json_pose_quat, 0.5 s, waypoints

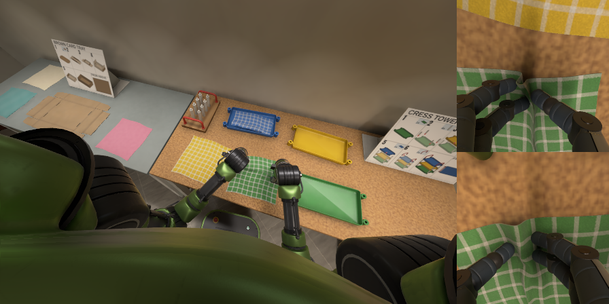R 387 -162 18, -1 0 -100, -100 9 1, 19, tips 0 -30 146, 12 7 147, -12 6 147. L 403 31 17, -1 0 -100, 100 -9 -1, 8, tips 0 6 145, 12 -27 147, -12 -10 147. Base. Camera 92 14 775, 45 10 -89, 22 -97 0
{"right": {"position": [0.387, -0.162, 0.018], "rotation": [0.003, 0.676, -0.737, -0.002], "gripper": 0.019, "thumb": [0.000, -0.030, 0.146], "index": [0.012, 0.007, 0.147], "middle": [-0.012, 0.006, 0.147]}, "left": {"position": [0.403, 0.031, 0.017], "rotation": [0.003, -0.737, -0.676, 0.004], "gripper": 0.008, "thumb": [0.000, 0.006, 0.145], "index": [0.012, -0.027, 0.147], "middle": [-0.012, -0.010, 0.147]}, "base": [0.000, 0.000, 0.000]}

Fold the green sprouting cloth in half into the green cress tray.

{"right": {"position": [0.386, -0.162, 0.016], "rotation": [0.006, 0.676, -0.737, -0.004], "gripper": 0.000, "thumb": [0.000, 0.003, 0.132], "index": [0.012, -0.019, 0.133], "middle": [-0.012, -0.020, 0.133]}, "left": {"position": [0.403, 0.031, 0.015], "rotation": [0.004, -0.736, -0.676, 0.003], "gripper": 0.000, "thumb": [0.000, -0.022, 0.127], "index": [0.012, -0.001, 0.138], "middle": [-0.012, 0.014, 0.135]}}
